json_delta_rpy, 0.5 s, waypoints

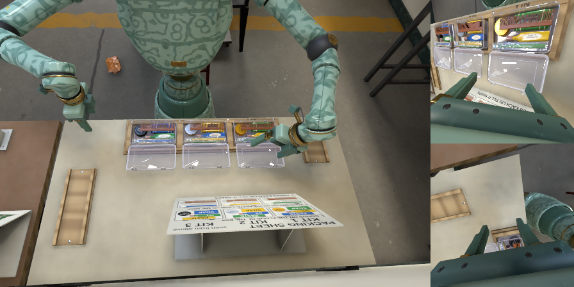R 395 -290 131, 0 0 -100, -100 0 0, 60. L 516 291 115, -10 -46 -88, 18 86 -47, 104. Base. Camera 871 47 883, -44 8 -89, 6 100 6

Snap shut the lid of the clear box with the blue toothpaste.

{"right": {"position": {"x": 0.0, "y": -0.3, "z": -0.1}}, "left": {"position": {"x": 18.4, "y": 54.0, "z": -3.3}, "rotation": {"roll": -3.5, "pitch": 0.5, "yaw": 10.8}}}
